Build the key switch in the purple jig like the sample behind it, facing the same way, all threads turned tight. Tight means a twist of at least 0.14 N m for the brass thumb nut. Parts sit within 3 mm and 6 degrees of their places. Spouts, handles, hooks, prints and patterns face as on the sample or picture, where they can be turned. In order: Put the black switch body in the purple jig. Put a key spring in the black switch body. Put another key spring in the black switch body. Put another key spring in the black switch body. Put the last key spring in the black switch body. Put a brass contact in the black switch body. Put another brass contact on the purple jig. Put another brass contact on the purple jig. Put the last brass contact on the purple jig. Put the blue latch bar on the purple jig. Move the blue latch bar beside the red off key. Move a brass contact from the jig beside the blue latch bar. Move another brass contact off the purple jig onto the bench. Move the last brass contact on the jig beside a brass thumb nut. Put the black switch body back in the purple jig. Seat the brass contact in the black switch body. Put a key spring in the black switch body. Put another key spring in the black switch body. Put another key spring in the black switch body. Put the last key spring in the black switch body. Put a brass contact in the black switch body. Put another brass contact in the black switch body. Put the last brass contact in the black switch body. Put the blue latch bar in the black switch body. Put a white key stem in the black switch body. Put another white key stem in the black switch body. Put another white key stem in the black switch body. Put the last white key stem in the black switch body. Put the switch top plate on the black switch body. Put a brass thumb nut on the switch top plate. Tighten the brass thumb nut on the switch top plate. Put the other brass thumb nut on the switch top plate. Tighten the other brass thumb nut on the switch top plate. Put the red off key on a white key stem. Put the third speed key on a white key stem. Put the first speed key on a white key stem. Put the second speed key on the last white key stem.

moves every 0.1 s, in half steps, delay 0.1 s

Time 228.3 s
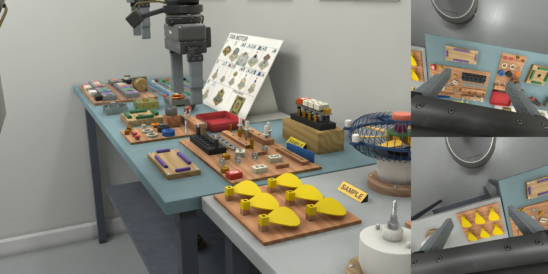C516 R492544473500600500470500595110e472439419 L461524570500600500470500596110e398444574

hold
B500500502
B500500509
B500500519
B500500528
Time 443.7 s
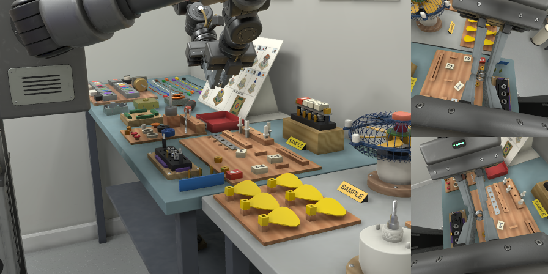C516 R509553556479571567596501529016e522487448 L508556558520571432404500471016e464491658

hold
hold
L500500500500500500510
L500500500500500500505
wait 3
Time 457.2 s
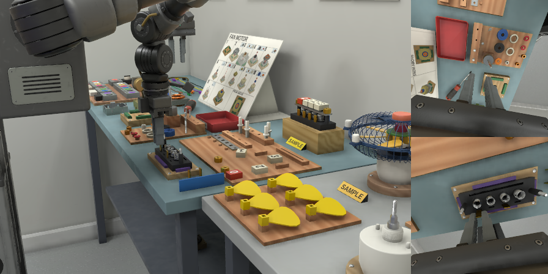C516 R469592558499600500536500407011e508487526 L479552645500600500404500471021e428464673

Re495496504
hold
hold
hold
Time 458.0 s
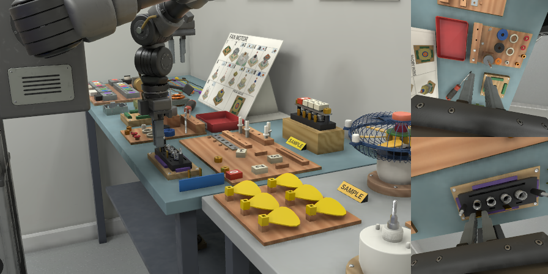C516 R469593558500600500536500407011e507488527 L479552645500600500404500471021e428464673

R500514500
R500516500
R500516500
R500514500
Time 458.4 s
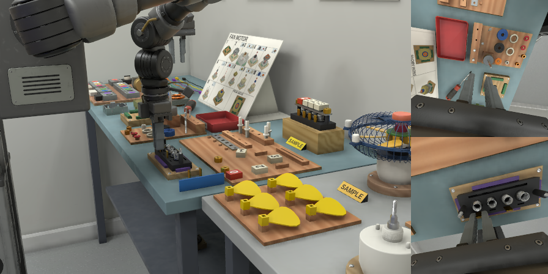C516 R469595558500600500536500407011e507489527 L479552645500600500404500471021e428464673

hold
hold
hold
R500506500500500500510
R500500500500500500506
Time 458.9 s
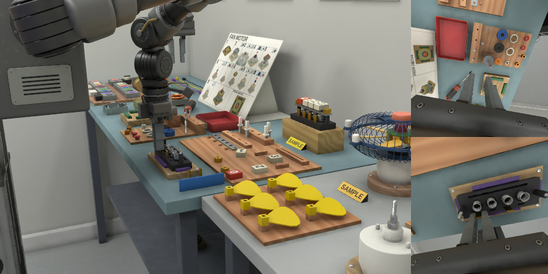C516 R469595558500600500536500407011e507489527 L479552645500600500404500471021e428464673

hold
hold
hold
hold
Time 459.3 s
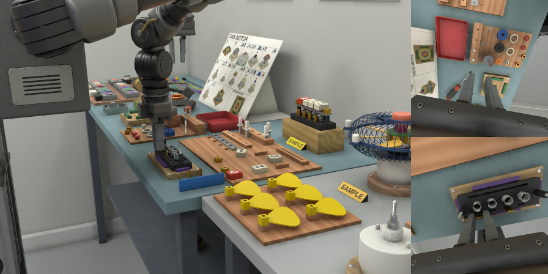C516 R469595558500600500536500407017e507489527 L479552645500600500404500471021e427464673

hold
R500492500
R501484498
R503462495
R507444488
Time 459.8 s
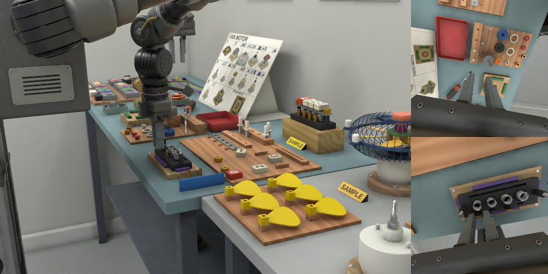C516 R469594558500600500536500407017e507488527 L479552645500600500404500471021e427464673

R524438468
R544448443500500500505
R563470416e545466399
R575490400e549482385
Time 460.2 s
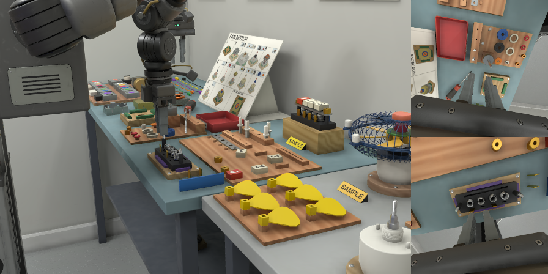C516 R473583552500600500536500407017e511479517 L479552646500600500404500471021e428464673

R580506396e549498378
R575514400
R559526419
R544536440
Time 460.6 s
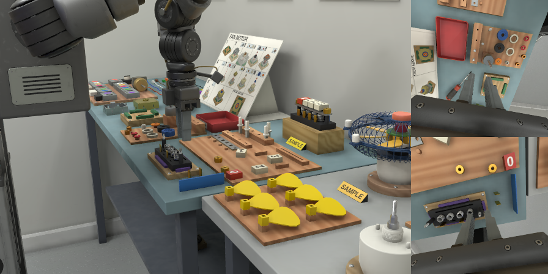C516 R489583532500600500536500407022e520477493 L479552645500600500404500471021e428464673

R525536466
R511528486
R504516498
R500506500
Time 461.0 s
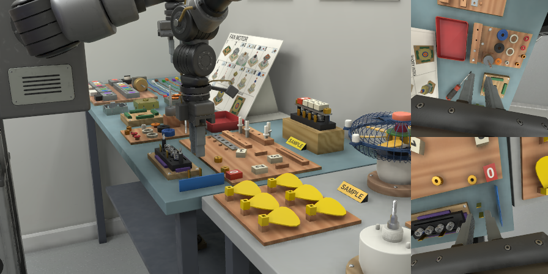C516 R495589524500600500536500407022e524484483 L479552645500600500404500471021e428464673

hold
hold
hold
R499508502
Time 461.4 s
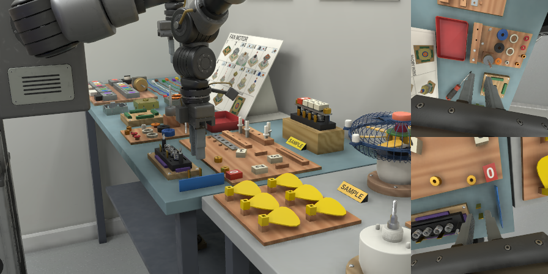C516 R495590524500600500536500407022e524485484 L479552645500600500404500471021e428464673

R499516502
R500528500
R500534500
R500536500
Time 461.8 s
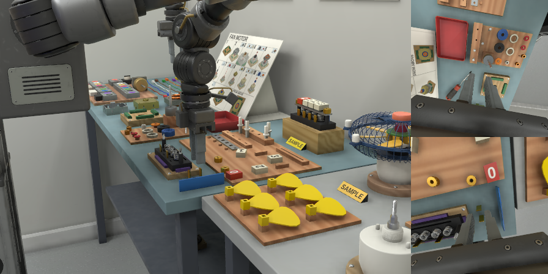C516 R495594524500600500536500407022e525488484 L479552645500600500404500471021e428464673

R500532500e503524511
R500522500
R498512499
hold
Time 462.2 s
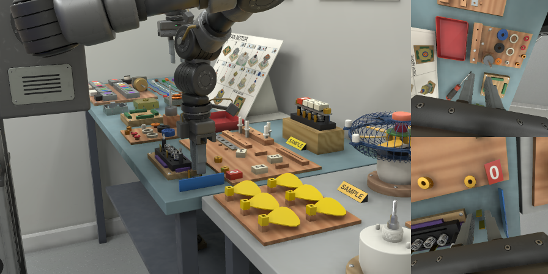C516 R495600524500600500536500407022e525493486 L479552645500600500404500471021e428464673

hold
R500500500
R502500501500498500478
hold
R500500500500500500500
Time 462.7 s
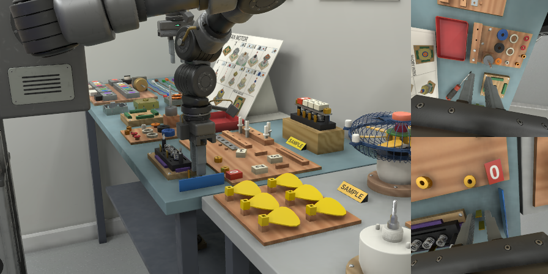C516 R495600524500600500537500407017e526493486 L479552645500600500404500471021e428464673

hold
hold
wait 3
R500494500
R500484500
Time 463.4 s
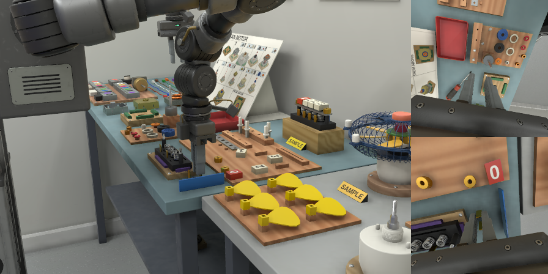C516 R495600524500600500537500407011e526493486 L479552645500600500404500471021e428464673

R500460500
R497438501
R493418507
R482414517
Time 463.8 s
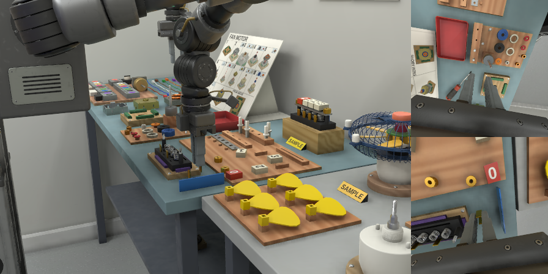C516 R495593524500600500536500407011e525487485 L479552645500600500404500471021e428464673

R465428542e469428540
R444452564
R427476585
R422496593
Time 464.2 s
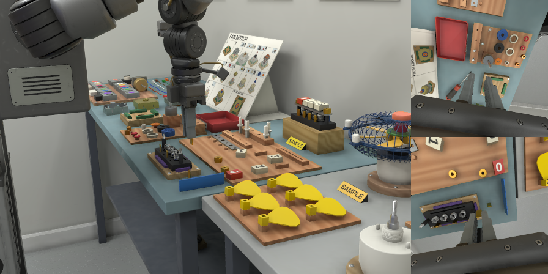C516 R488579531500600500537500407011e519474492 L479552645500600501404500471021e428464673

R426514586
R438530570
R460546543e478540571
R479556522e490546548
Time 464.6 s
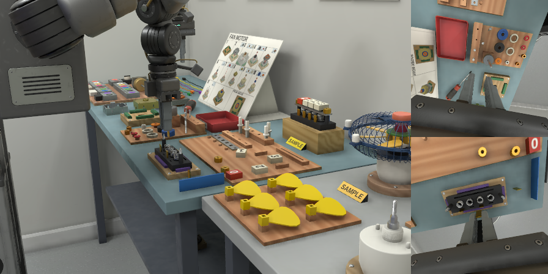C516 R474580548500600499536499407011e511476514 L479552646500600500404500471021e428464673

R493550507
R499536502
hold
hold
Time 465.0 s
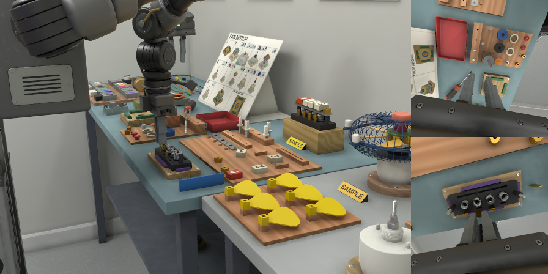C516 R471590551500600500536500407011e510484521 L479552645500600500404500471021e428464673

R500500500
hold
hold
R501502498
R500506500
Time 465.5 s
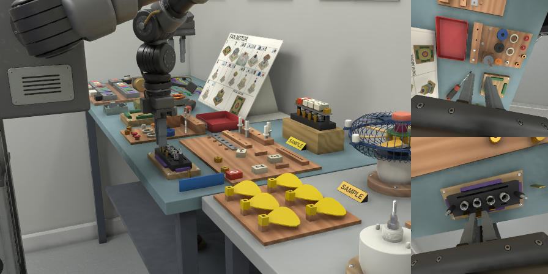C516 R471591551500600500537500407011e510485521 L479552645500600500404500471021e428464673

R500508500
R500510500
R500510500
R500508500
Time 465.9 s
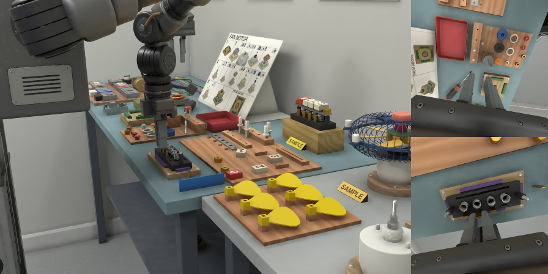C516 R471592551500600500537500407011e510486522 L479552645500600500404500471021e428464673

hold
hold
R500504500
R500508500
R500510500
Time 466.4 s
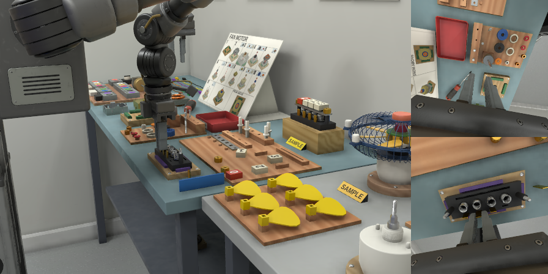C516 R471593551500600500537500407011e510487522 L479552645500600500404500471021e428464673

R500512500
R500514500
R500516500
R500514500
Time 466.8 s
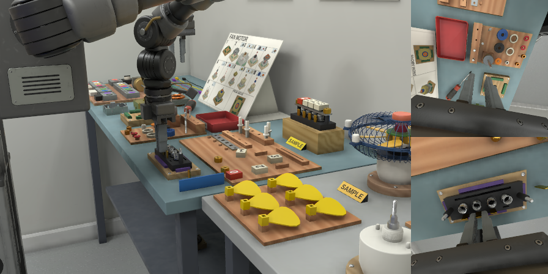C516 R471595551500600500537500407011e511488522 L479552645500600500404500471021e428464673

R500512500
R500514500
hold
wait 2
R500506500499502502510
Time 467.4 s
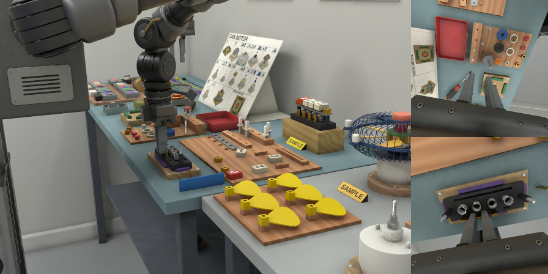C516 R471595551501600500537500407011e511489523 L479552645500600500404500471021e428464673

R500500500499502502506
hold
hold
R499498497
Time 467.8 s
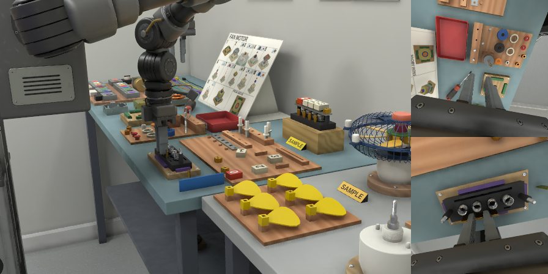C516 R472596552500600500536500407017e511489522 L479552645500600500404500471021e427464673

hold
hold
R500500500
hold
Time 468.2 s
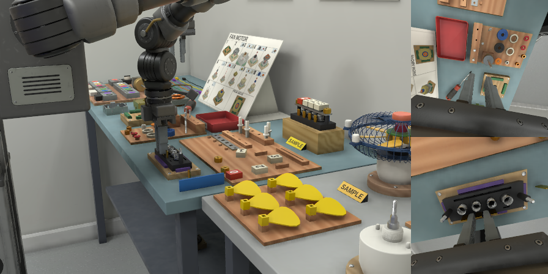C516 R471595551500600500536500407017e511489522 L479552645500600500404500471021e427464673

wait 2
R500496500
R500488500
R502468497
R503452490
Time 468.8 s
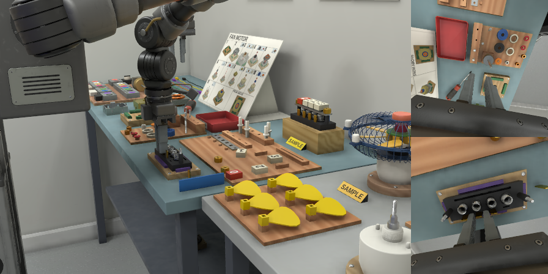C516 R471594551500600500536500407017e511488522 L479552645500600500404500471021e428464673

R514444473
R526448453500498500505e516446439
R542464427500500500500e528458416
R551482409e537478401
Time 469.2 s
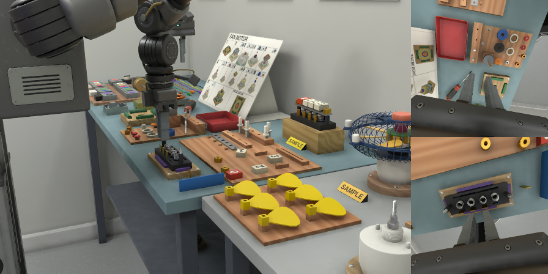C516 R474584547500600500536500407017e512479514 L479552645500600500404500471021e428464673

R555500402e538498395
R552512407
R539526428
R527534448
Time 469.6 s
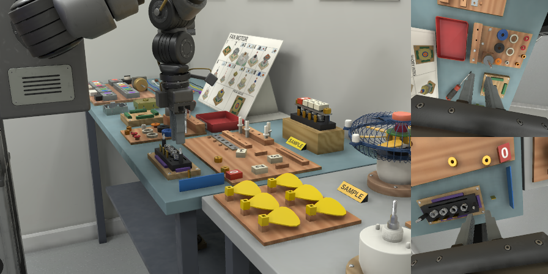C516 R484583528500600500536500407022e520477494 L479552645500600500404500471021e427465673

R514534473
R506526490
R503514499
R500506500
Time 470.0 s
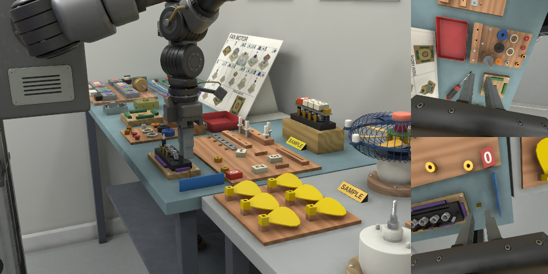C516 R488589521500600500536500407022e523484487 L479552645500600500404500471021e427464673

hold
hold
hold
R500506500
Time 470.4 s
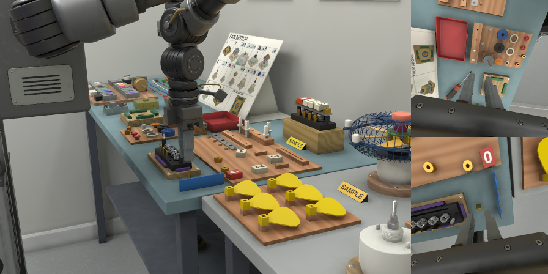C516 R488590521500600500536500407022e523485487 L479552645500600500404500471021e427464673

R500516500
R500528500
R499536502500498500500
R498536499
